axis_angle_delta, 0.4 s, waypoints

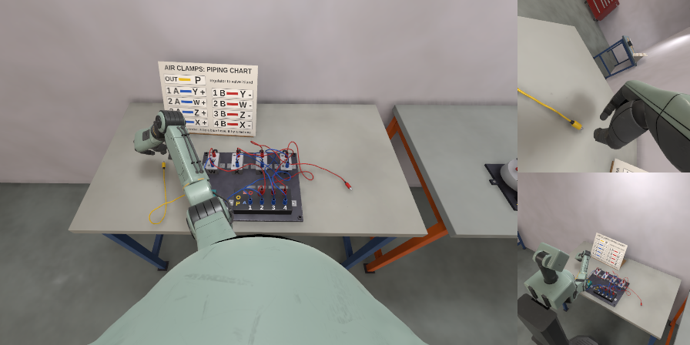R 689 409 86, 37 6 -93, -9 100 3, 10, tips 19 36 149, 21 77 150, 8 53 90, -13 48 80. Base. Head 0 56. Camera 102 0 811, 56 0 -83, 0 -100 0

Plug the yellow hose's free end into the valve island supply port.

position: -1.5 -0.3 -4.2; rotation: 0.09 -1.00 -0.03 25.4; gripper: 1.0; thumb: 0.0 0.0 0.0; index: 0.0 0.0 0.0; middle: 0.0 0.0 0.0; ring: 0.0 0.0 0.0
base: 0.0 0.0 0.0
